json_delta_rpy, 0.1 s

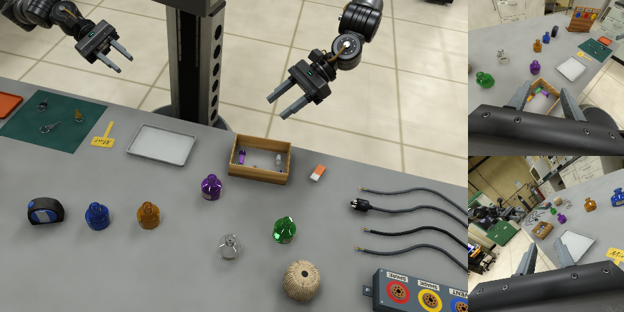R 458 101 994, 18 96 -23, 88 -26 -40, 36. L 409 537 999, 65 -50 -57, -63 -77 -4, 57. Camera 1121 701 1613, -62 -23 -75, -43 90 8

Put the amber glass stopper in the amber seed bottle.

{"right": {"position": {"x": 3.5, "y": 16.3, "z": -0.5}, "rotation": {"roll": -1.5, "pitch": 0.3, "yaw": 3.7}}, "left": {"position": {"x": 12.5, "y": -0.6, "z": -8.9}, "rotation": {"roll": 3.6, "pitch": 1.4, "yaw": -0.9}, "grip": 0.22}}
